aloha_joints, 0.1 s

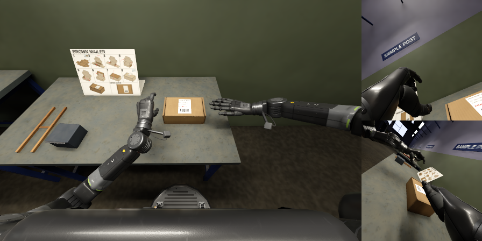R joints 94 60 -127 88 2 38 67, 475 -232 110, 15 41 -90, 31 84 44, 28, tips 55 104 74, 26 140 101, 4 154 102, -18 145 97, -40 123 85. L joints 11 29 -39 120 -54 -46 82, 502 123 191, 86 -13 -50, -51 -9 -86, 41, tips 15 -9 124, 15 -85 125, 7 -44 74, -10 -41 66, -21 -39 59. Torso joints 314. Base. Head 0 52. Camera 79 -1 617, 59 0 -80, 0 -100 0
[0.186, 0.500, -0.678, 2.098, -0.940, -0.795, 1.433, 0.42, 0.015, -0.009, 0.124, 0.015, -0.085, 0.125, 0.007, -0.044, 0.074, -0.010, -0.041, 0.066, -0.021, -0.039, 0.059, 1.638, 1.051, -2.209, 1.539, 0.040, 0.656, 1.177, 0.29, 0.055, 0.104, 0.074, 0.026, 0.140, 0.101, 0.004, 0.154, 0.102, -0.018, 0.145, 0.097, -0.040, 0.123, 0.085, 0.314, 0.000, 0.000, 0.000, 0.000, 0.908]

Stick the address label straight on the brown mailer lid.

done
